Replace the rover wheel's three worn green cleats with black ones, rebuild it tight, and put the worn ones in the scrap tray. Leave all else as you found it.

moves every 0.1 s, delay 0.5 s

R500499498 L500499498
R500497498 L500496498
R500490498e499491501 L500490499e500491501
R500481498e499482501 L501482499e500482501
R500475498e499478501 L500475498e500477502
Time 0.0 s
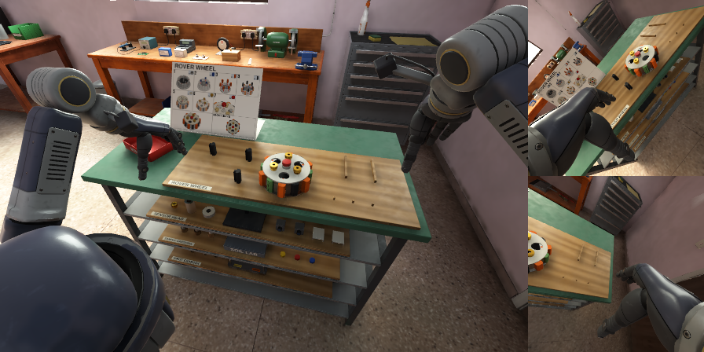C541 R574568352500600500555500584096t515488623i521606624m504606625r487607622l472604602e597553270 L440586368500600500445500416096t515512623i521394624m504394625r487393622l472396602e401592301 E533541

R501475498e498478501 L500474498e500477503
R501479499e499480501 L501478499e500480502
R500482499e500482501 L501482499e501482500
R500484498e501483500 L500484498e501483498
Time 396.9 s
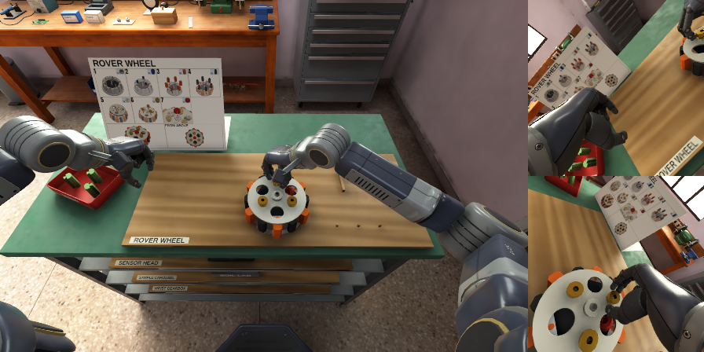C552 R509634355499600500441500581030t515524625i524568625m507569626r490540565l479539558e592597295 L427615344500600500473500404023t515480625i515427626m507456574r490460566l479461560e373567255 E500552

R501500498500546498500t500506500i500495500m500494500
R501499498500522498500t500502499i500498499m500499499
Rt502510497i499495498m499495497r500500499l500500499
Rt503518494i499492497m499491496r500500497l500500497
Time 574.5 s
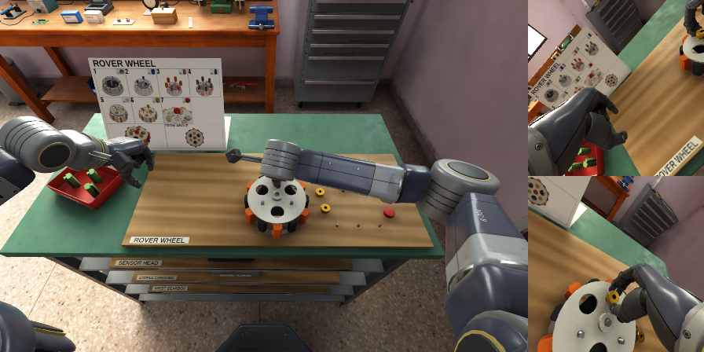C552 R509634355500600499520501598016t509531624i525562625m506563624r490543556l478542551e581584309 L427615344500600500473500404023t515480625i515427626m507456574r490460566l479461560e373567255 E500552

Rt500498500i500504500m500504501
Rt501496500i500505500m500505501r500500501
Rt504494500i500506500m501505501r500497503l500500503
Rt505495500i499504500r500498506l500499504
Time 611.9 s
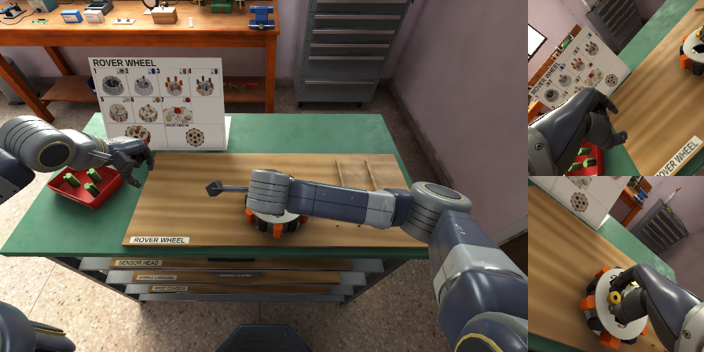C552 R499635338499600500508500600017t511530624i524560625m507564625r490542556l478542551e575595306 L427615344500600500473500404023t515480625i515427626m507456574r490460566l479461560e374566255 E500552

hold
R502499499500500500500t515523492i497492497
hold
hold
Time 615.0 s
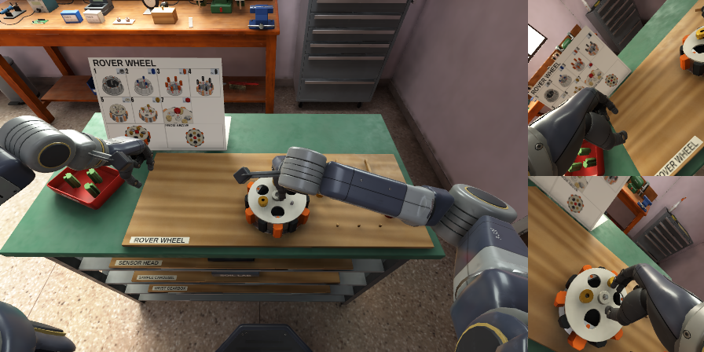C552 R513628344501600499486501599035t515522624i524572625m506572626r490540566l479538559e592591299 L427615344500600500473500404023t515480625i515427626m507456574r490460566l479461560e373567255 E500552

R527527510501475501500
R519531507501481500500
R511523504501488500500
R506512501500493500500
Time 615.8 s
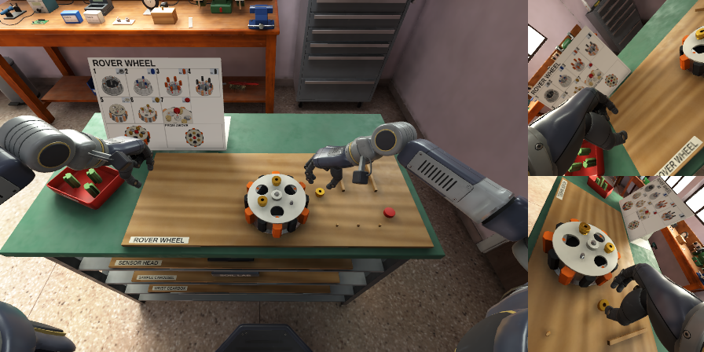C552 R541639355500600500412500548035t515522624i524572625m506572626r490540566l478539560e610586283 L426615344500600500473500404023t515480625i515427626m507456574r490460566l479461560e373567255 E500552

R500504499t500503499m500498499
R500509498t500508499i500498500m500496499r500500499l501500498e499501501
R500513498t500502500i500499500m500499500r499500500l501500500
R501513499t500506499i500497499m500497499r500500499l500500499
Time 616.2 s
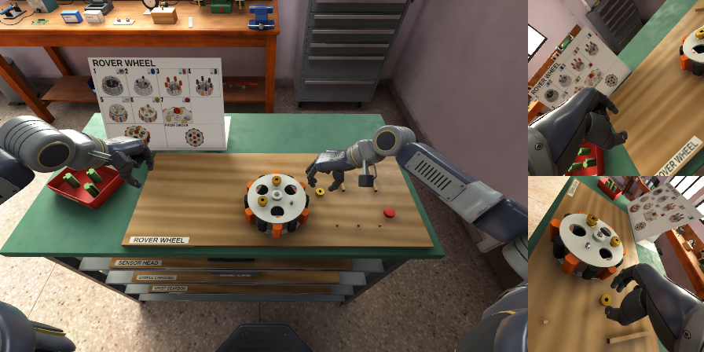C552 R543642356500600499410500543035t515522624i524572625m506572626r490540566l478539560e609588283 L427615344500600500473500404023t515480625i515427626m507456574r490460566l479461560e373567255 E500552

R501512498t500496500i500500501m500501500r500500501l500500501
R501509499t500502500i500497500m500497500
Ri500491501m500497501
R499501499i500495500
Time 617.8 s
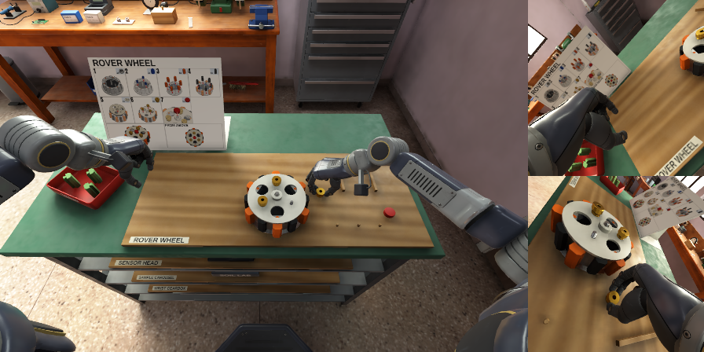C552 R543650356500600499410500543020t515528624i524563625m506563624r490540563l479539557e608591282 L427615344500600500473500404023t515480625i515427626m507456574r490460566l479461560e373567255 E500552

R501460499500499500500l500501498e507479506
R498458497500495500500t502514496m500495498r500501498l500501498e505477509
R495463495500489500500i498491497e501482511
R490476492500477500500t502514496r499501499l500501499e493489517
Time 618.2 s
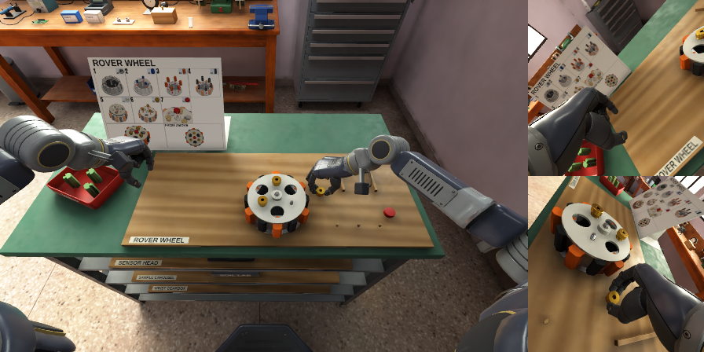C552 R543648356500600499410500543019t515529624i524563626m507563625r490540560l479540554e608591282 L427615344500600500473500404023t515480625i515427626m507456574r490460566l479461560e373567255 E500552

R485488488500466500500t502516495i498490496m500494497e484494524
R481496486500459500500t502517495m500493498r500501499e478496528
R480499485500456500500r500501499e473495531
R480499485500456500500i498490497m500494498e470493532
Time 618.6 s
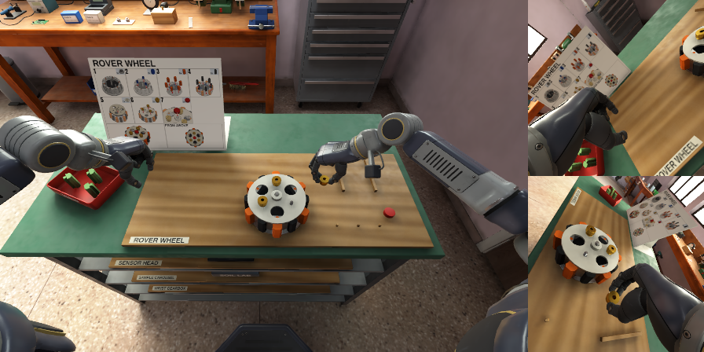C552 R542632355500600500407500538018t515529624i524563626m506563625r490541557l478541552e611584284 L426615344500600500473500404023t515480625i515427626m507456574r490460566l479461560e373567255 E500552

R481499485500456500500e467491531
R481500484499456500500e464491529
R481499484500456500500e462490527
R481499485500457500500e462490523
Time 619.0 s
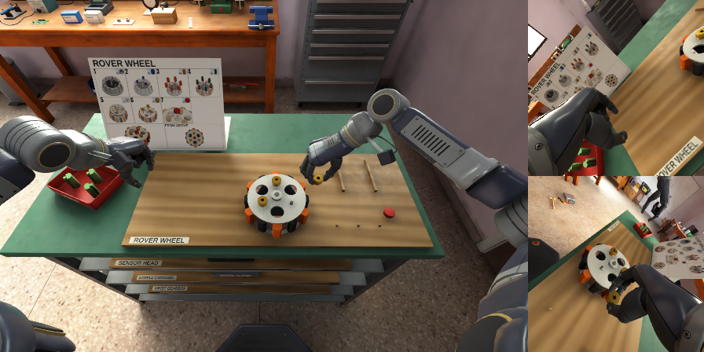C552 R535627350500600500401501485018t515529624i524562625m506562625r490542556l478542551e605580293 L426615344500600500473500404023t515480625i515427626m507456574r490460566l479461560e373567255 E500552

R483500486500460500500e462493520
R487502489500469500500e470494514
R492504492500479500500e480492509
R497506495500489500500e489493505
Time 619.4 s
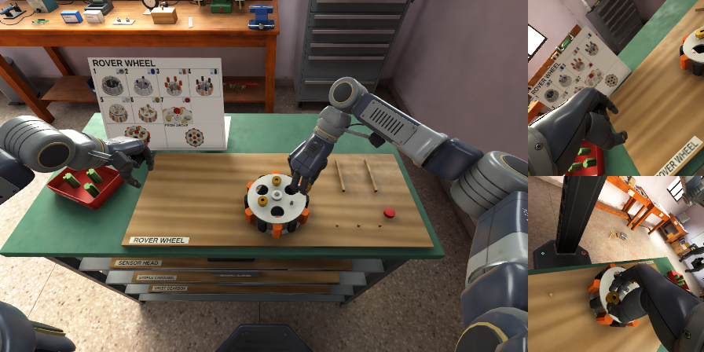C552 R526627344500600500432500426018t515529624i524563625m506562625r490542556l478542551e592577306 L427615344500600500473500404023t515480625i515427626m507456574r490460566l479461560e373566255 E500552

R500507498e494497503
R501505499500500500500e498498501
R501502499
hold
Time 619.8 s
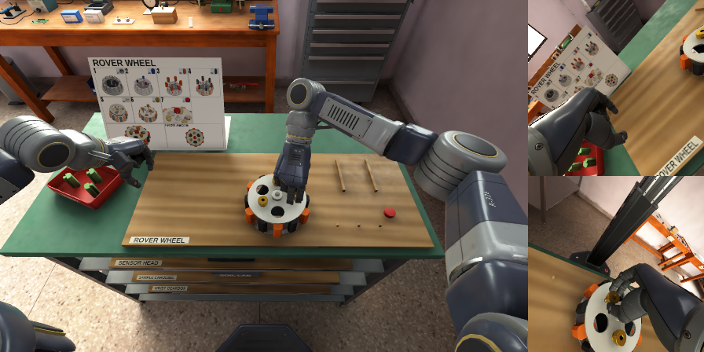C552 R520628339500600500480500402018t515529624i524563625m506562625r490542556l478542551e577573314 L427615344500600500473500404023t515480625i515427626m507456574r490460566l479461560e374567255 E500552

hold
hold
R501500499
R500501499
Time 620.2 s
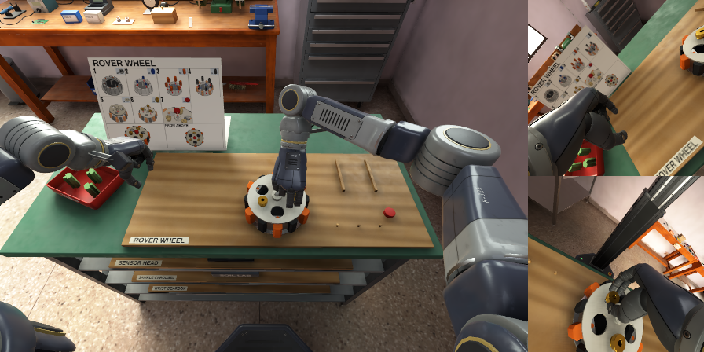C552 R519630338500600500486500401018t515529624i524563625m506562625r490542556l478542551e574571315 L427615344500600500473500404023t515480625i515427626m507456574r490460566l479461560e373567255 E500552

R499502499
R499502499
R500503499
R501503498
R501503499
R501503499
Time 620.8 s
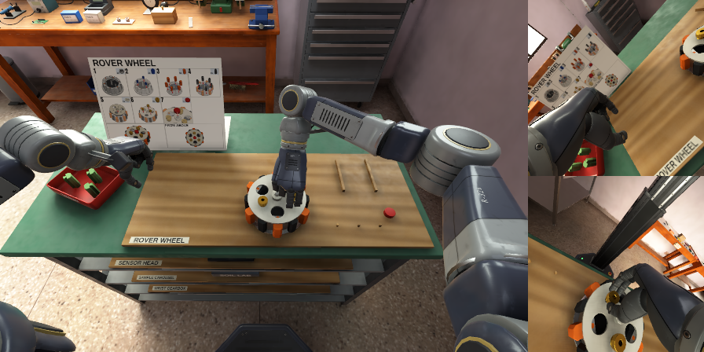C552 R519631338500600500486500401018t515529624i524563625m506562625r490542556l478542551e574571315 L427615344500600500473500404023t515480625i515427626m507456574r490460566l479461560e373567255 E500552

R501503499
R501503499
R500503499
R501499499
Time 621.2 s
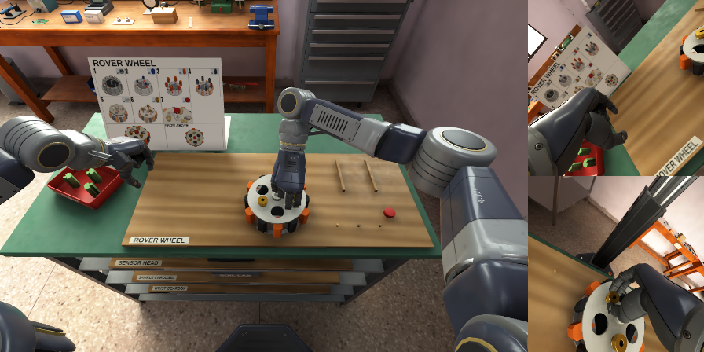C552 R518632338500600500486500401018t515530624i524563625m506562625r490542556l478542551e574572316 L427615344500600500473500404023t515480625i515427626m506456574r490460566l479461560e373567255 E500552

hold
hold
hold
hold
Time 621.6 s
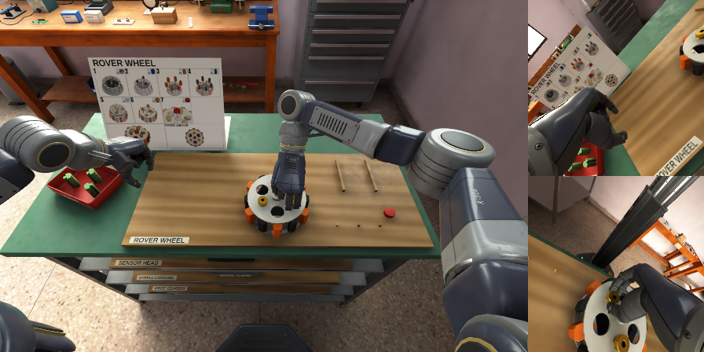C552 R518634338500600500486500401018t515530624i524563625m506562625r490542556l478542551e574573315 L427615344500600500473500404023t515480625i515427626m507456574r490460566l479461560e373567255 E500552

hold
R501500499501524500500t501519494i498488496r500501500
R501500499501549500500t501520493i498487495m500493497e540512482
R501500499500558500500t501521493
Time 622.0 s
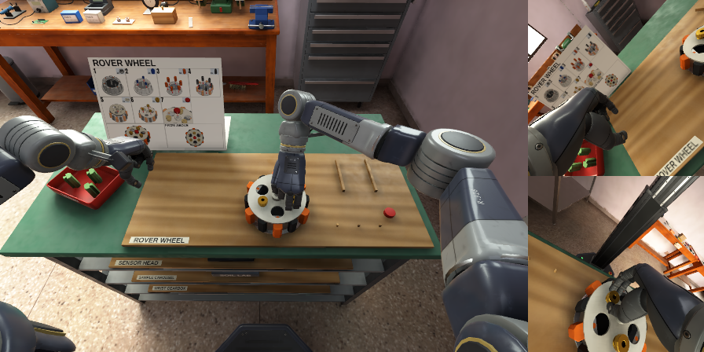C552 R519633338500600500486500401018t515530624i524563625m506562625r490542556l478542551e574573315 L427615344500600500473500404023t515480625i515427626m507456574r490460566l479461560e373567255 E500552

R501500499500559500500t502521493e546514469
R501500500500559501500t504521493m500492497
R501500500500557501500i497488496e540506465
R501500500500551500500
R501500500501545500500
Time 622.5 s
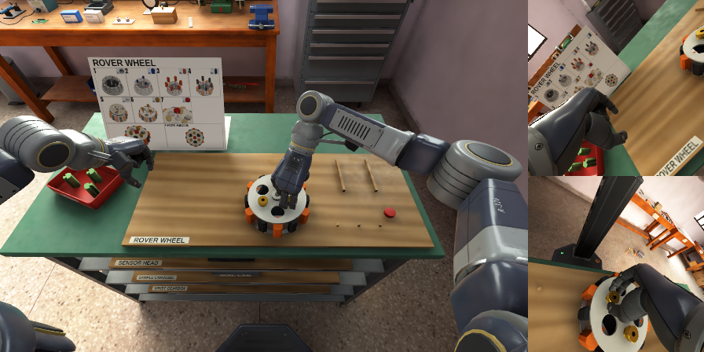C552 R519633338501600501442501418017t514530624i525562625m506563625r490543556l478542551e583575311 L427615344500600500473500404023t515480625i515427626m507456574r490460566l479461560e373566255 E500552

R500500500501542500500
R501500499500540500500e509499489
R501500499500539500500
R501500499500539500500
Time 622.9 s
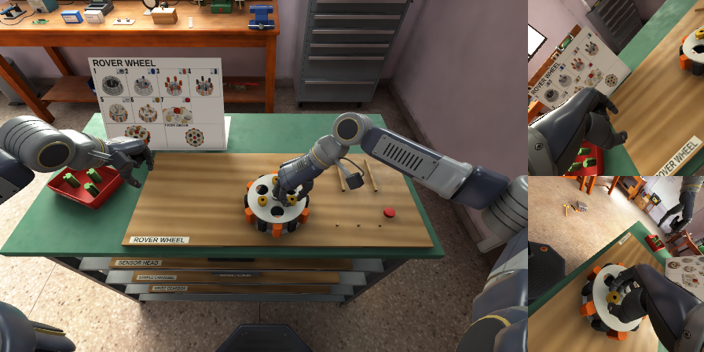C552 R519633338501600499400501492017t513530624i525562625m506563625r490543556l478542551e602580297 L427615344500600500473500404023t515480625i515427626m507456574r490460566l479461560e373566255 E500552

R501500499500540500500
R500500500500542500500t505520493i497486495
R501500500500547500500
R501500500500553500500
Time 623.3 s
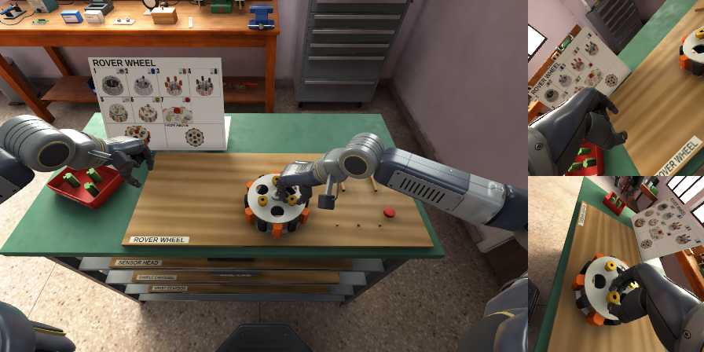C552 R519633338501600499415501552017t514530624i524562625m506563625r490543556l478542551e609578289 L427614344500600500473500404023t515480625i515427626m507456574r490460566l479461560e373566256 E500552

R500500500500558499500e448524528
R500500500500559499500
R500500499500547499500t502512497i499493498m500496499
R501501499t501502500i501500500m500499500
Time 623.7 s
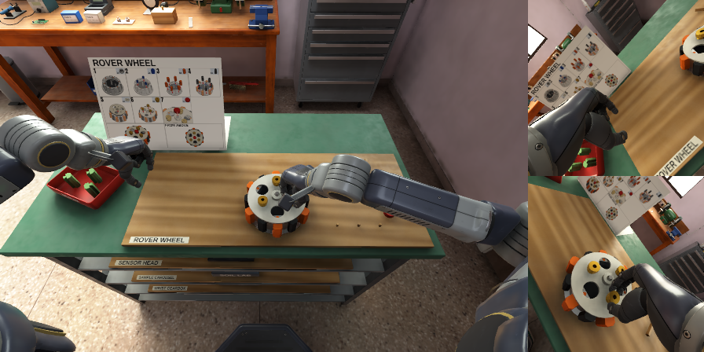C552 R518633338500600499461501592017t514530624i524562625m506563625r490543556l478542551e606586289 L427614344500600500473500404023t515480625i515427626m507456574r490460566l479461560e373566255 E500552

R501501499500493499500t501499500i500502500m500502500e506495501
R501501499500465499500t501498500i500503500m500503500
R501502499499448499500t501497500i499504500m500504500e551480481
R501501499499443500500i500504500m500503500
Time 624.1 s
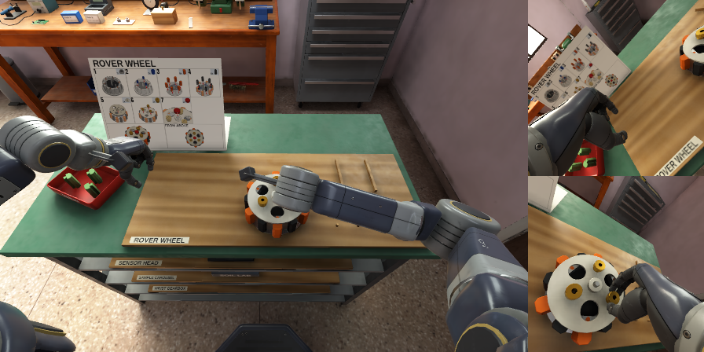C552 R518634338499600500543501590018t514529624i524562625m506562625r490543556l478542551e585599298 L427615344500600500473500404023t515480625i515427626m506456574r490460566l479461560e373567255 E500552

R501500498500445500500t500498500e546472476
R501499498500450501500t500499500i500502500r500499501l500499501
R501499499499454501500m500501500r500500503l500500503
R501499500500457501500i500501500m500501500r500498506l501498505
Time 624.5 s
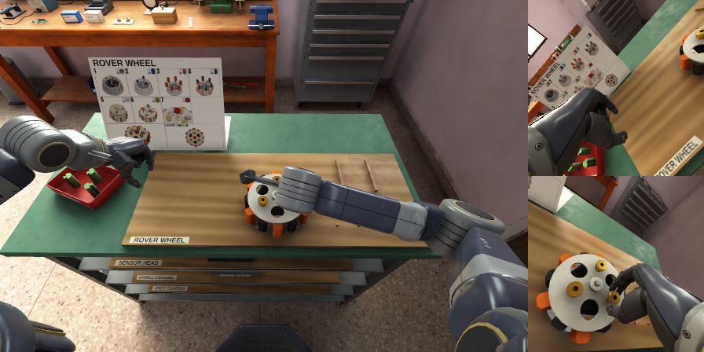C552 R518634338500600500520500598023t515527624i524564625m506565625r490543556l478542551e587598298 L427615344500600500473500404023t515480625i515427626m507456574r490460566l479461560e373567255 E500552

R501499501500461501500m500501500r500499503l500499503
R501499501500463501500r500497504l501498504
R500498500500462501500r500499505
R500498500500460501500l501499503
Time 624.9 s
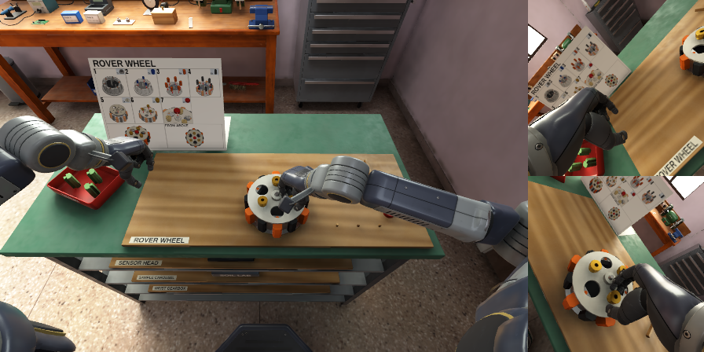C552 R518635338501600499444501583028t515525624i524568625m506567625r490543557l478541552e606586289 L426615344500600500473500404023t515480625i515427626m507456574r490460566l479461560e373567255 E500552

R500499499500458501500r500500502
R500500499500453500500r500500501l500500501
R500500499500446500500l500500501e464497534
R500500499500443500500
